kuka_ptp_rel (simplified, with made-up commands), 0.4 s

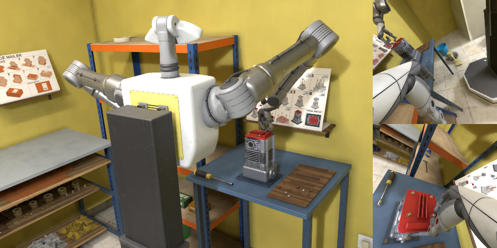R joints 109 47 -128 113 69 -13 42, 615 -70 242, -4 -10 -99, 49 86 -11, 6, tips 17 35 122, 19 67 124, 7 47 80, -11 43 71. L joints 17 102 -67 141 81 -16 -36, 311 359 117, 0 0 -100, -30 95 0, 74, tips 9 10 133, 16 -112 134, 6 -47 81, -11 -43 72. Torso joints 875. Base. Camera -827 -788 817, 73 61 -31, 62 -78 -8

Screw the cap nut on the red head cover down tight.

R: PTP_REL {A1 8.52, A2 -8.57, A3 -16.83, A4 -4.23, A5 -9.62, A6 20.47, A7 9.72}
R: GRIP(5.9)
L: PTP_REL {A1 -0.03, A2 -0.01, A3 0.05, A4 0.17, A5 -0.69, A6 -0.09, A7 0.72}
L: GRIP(73.9)
